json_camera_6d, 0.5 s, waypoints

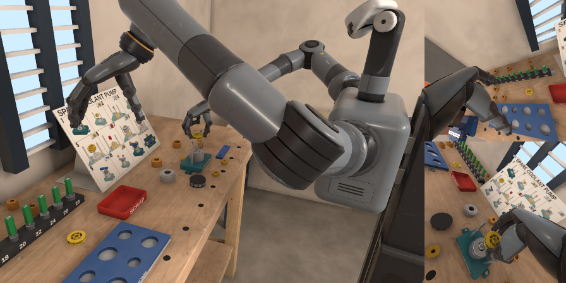R -56 -28 1187, -5 92 40, -98 3 -20, 38, tips 16 19 123, 26 73 124, 6 74 124, -13 41 62. L -206 -52 626, -4 91 41, 98 -4 20, 96, tips 17 13 122, 29 -106 123, 6 -107 125, -18 -107 121. Base. Camera 588, 5 -91 -41
{"right": {"position": [-0.056, -0.028, 1.187], "rotation": [0.196, 0.401, -0.895, -0.979, 0.031, -0.201], "gripper": 0.038, "thumb": [0.016, 0.019, 0.123], "index": [0.026, 0.073, 0.124], "middle": [0.006, 0.074, 0.124], "ring": [-0.013, 0.041, 0.062]}, "left": {"position": [-0.206, -0.052, 0.626], "rotation": [-0.195, -0.409, 0.892, 0.980, -0.041, 0.196], "gripper": 0.096, "thumb": [0.017, 0.013, 0.122], "index": [0.029, -0.106, 0.123], "middle": [0.006, -0.107, 0.125], "ring": [-0.018, -0.107, 0.121]}, "base": [0.000, 0.000, 0.000]}

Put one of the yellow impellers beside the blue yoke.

{"right": {"position": [-0.013, -0.094, 1.257], "rotation": [0.197, 0.400, -0.895, -0.979, 0.036, -0.200], "gripper": 0.023, "thumb": [0.018, 0.034, 0.120], "index": [0.025, 0.065, 0.123], "middle": [0.006, 0.065, 0.122], "ring": [-0.013, 0.042, 0.058]}, "left": {"position": [-0.206, -0.052, 0.626], "rotation": [-0.195, -0.409, 0.892, 0.980, -0.041, 0.196], "gripper": 0.096, "thumb": [0.017, 0.013, 0.122], "index": [0.029, -0.106, 0.123], "middle": [0.006, -0.107, 0.125], "ring": [-0.018, -0.107, 0.121]}, "base": [0.000, 0.000, 0.000]}
